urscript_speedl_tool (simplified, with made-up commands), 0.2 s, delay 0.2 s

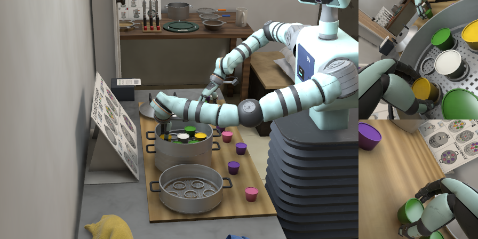R 140 953 2047, 0 100 0, -82 0 -57, 56, tips 13 5 105, 18 74 106, 3 74 106. L -38 879 1626, 0 100 -1, 8 0 -100, 34, tips 13 -15 104, 18 -62 105, 4 -61 105. Base. Camera 999, 1 44 90, 100 -1 0

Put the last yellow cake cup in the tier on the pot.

right: speedl(in_tool([0.000, 0.000, 0.002, 0.00, 0.00, 0.00]), a=5)
right: rq_move(106)
right: set_thumb([0.000, 0.006, 0.000])
right: set_index([0.000, -0.005, 0.000])
right: set_middle([0.000, -0.010, 0.000])
left: speedl(in_tool([0.003, 0.000, 0.003, 0.00, 0.00, 0.00]), a=5)
left: rq_move(140)
left: set_thumb([0.000, 0.031, 0.003])
left: set_index([0.001, -0.024, 0.003])
left: set_middle([0.000, -0.018, 0.003])
set_base([0.000, 0.000, 0.00])
